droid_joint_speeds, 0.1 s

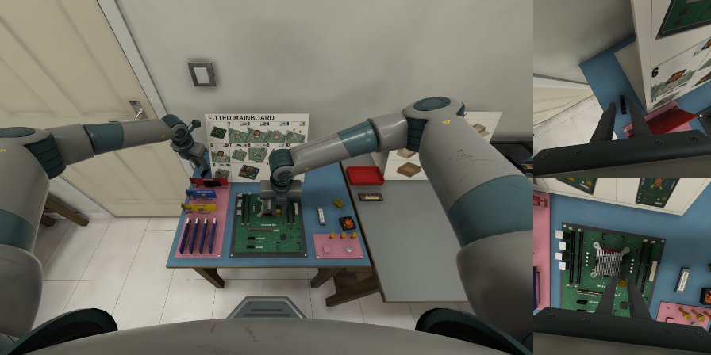R joints 83 20 -113 112 -107 70 -84, 479 -44 72, 0 0 -100, 1 -100 0, 25. L joints 78 41 -102 80 -102 57 -156, 717 294 56, 20 -7 -98, -35 -94 0, 29. Torso joints 805. Base. Head 0 52. Camera 132 1 722, 61 0 -79, 0 -100 0

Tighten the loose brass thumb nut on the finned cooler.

[-0.17, 0.07, 0.22, -0.01, -0.05, 0.21, 1.81, 1.00, 0.00, 0.00, 0.00, 0.00, 0.00, 0.00, 0.00, 0.77, 0.000, 0.000, 0.000, 0.00, 0.00, 0.00]
